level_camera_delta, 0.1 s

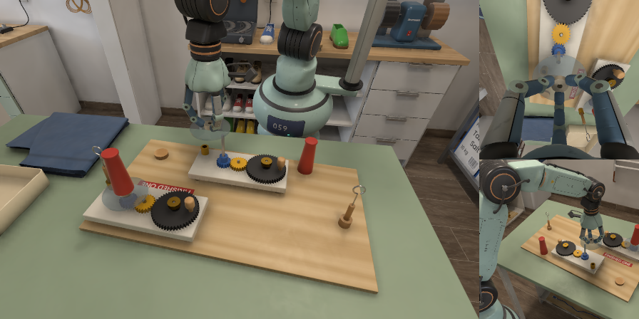R -65 327 522, -1 100 0, -54 -1 -84, 21, tips 0 -17 146, 16 10 146, -17 10 146. Base. Camera 1318, 1 65 76, 100 -1 0

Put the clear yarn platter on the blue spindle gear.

R524505500500498499486t500515493i482488490m518489490 B500500500
